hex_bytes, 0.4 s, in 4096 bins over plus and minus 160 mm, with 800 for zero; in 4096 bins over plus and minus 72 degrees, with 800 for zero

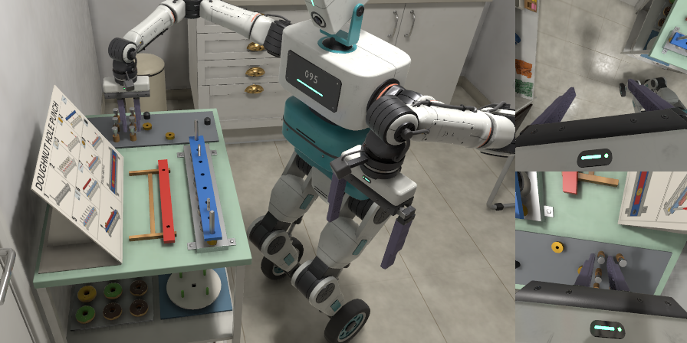R -340 915 1298, 0 100 0, -98 0 -18, 30. L 227 672 637, 0 100 0, -61 0 79, 128. Base. Camera 972, 4 64 77, 100 -6 0

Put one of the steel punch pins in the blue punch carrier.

800800800800800800E4F800800800800800800000800800800
